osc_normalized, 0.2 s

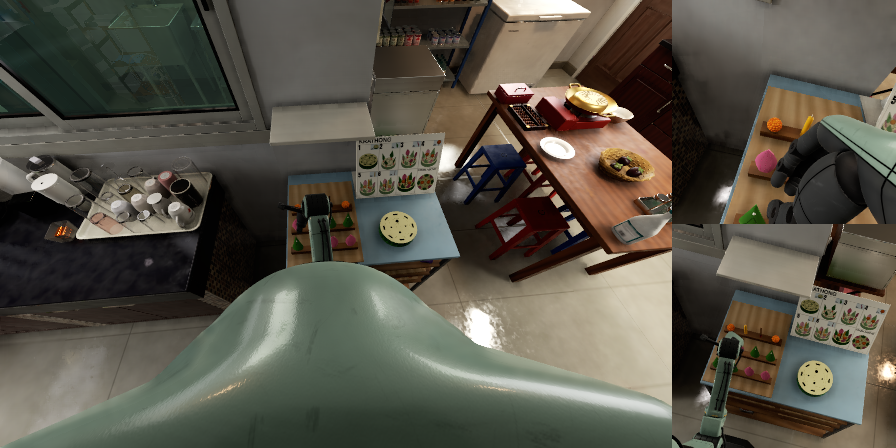R 547 99 179, -21 37 -91, 93 -20 -29, 14, tips 20 40 147, 30 73 149, 8 75 149, -13 49 78. Camera 97 -6 952, 50 -4 -86, -8 -100 0

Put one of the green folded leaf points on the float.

[0.007, -0.125, -0.084, -0.105, 0.012, 0.185, 0.59, 0.000, 0.008, -0.003, 0.000, 0.000, 0.000, 0.000, 0.000, 0.000, 0.000, 0.000, 0.000]
